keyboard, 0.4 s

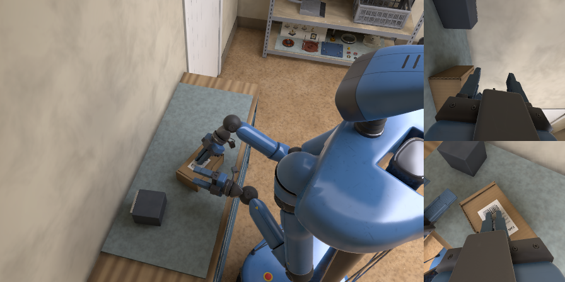R -50 1236 881, -61 73 -31, -48 -3 87, 10. L -59 1190 774, -92 -3 39, 9 -99 13, 60. Base. Camera 1336, 0 78 62, 100 0 0

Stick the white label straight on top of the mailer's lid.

R> a2 f13 s3
